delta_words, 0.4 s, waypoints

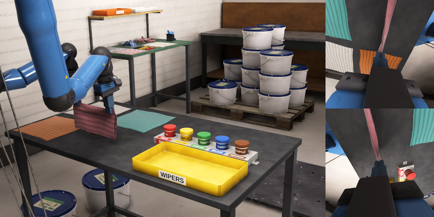R -227 483 1557, 7 99 9, 61 -11 78, 2. L -382 482 1679, 7 99 9, -61 11 -78, 2. Base. Camera 1485, -1 30 96, 100 3 0

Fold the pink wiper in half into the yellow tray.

R right 1 up 31 away 2 tipaway 3 ccw 1 tipright 2 close 2 L left 2 up 31 near 2 tipaway 3 ccw 1 tipright 2 close 1 B500500500
